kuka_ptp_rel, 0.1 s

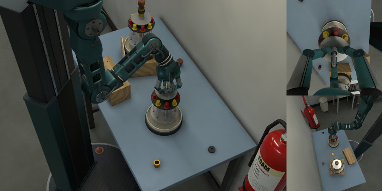R joints -58 -5 126 -31 -94 -136, 283 216 231, 0 0 -100, -100 -7 0, 21, tips 0 -19 152, 16 9 152, -16 9 152. Torso joints 816. Base. Camera 619 -771 1503, -25 56 -79, 91 42 1

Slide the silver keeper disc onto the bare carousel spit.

PTP_REL {A1 -0.01, A2 -0.27, A3 -0.90, A4 0.00, A5 1.00, A6 0.61}
GRIP(6.3)
